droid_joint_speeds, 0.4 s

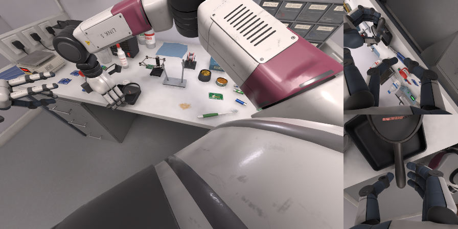R joints 121 5 64 76 113 73 37, 609 11 44, 1 -2 -100, -90 -44 0, 30, tips 0 -25 145, 23 22 147, 0 23 147, -23 23 147. L joints 133 45 42 85 -13 -46 -106, 665 197 111, 18 -72 -67, 25 69 -68, 11, tips 0 15 145, 23 -102 129, 0 -14 147, -23 -102 129. Torso joints 144. Camera 188 -37 422, 49 -29 -82, -51 -86 0

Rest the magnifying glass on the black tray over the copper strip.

[0.00, 0.00, 0.00, 0.00, 0.00, 0.00, 0.00, 0.64, 0.000, 0.003, 0.000, 0.000, 0.000, 0.000, 0.000, 0.000, 0.000, 0.000, 0.000, 0.000, 0.00, 0.00, 0.00, 0.00, 0.00, 0.00, 0.00, 0.91, 0.000, 0.000, 0.000, 0.000, 0.000, 0.000, 0.000, 0.000, 0.000, 0.000, 0.000, 0.000, 0.000]
